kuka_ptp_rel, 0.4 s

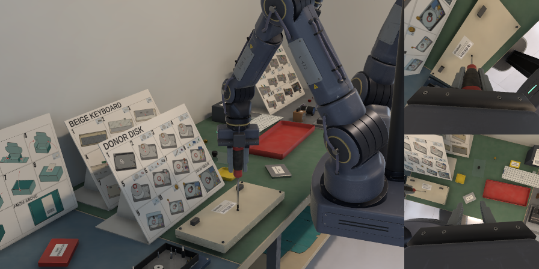R joints 52 -27 26 104 8 73 -39, 328 -327 464, 39 5 -92, 15 -99 1, 38. L joints -31 34 -10 116 -21 39 -28, 380 80 170, 1 0 -100, -92 -39 0, 29. Torso joints 588. Base. Camera -45 1360 754, 36 -87 -34, -93 -37 -2

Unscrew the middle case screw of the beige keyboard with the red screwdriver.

L: PTP_REL {A1 10.34, A2 -0.10, A3 13.02, A4 -0.40, A5 -10.30, A6 3.26, A7 -42.32}
L: GRIP(0.5)
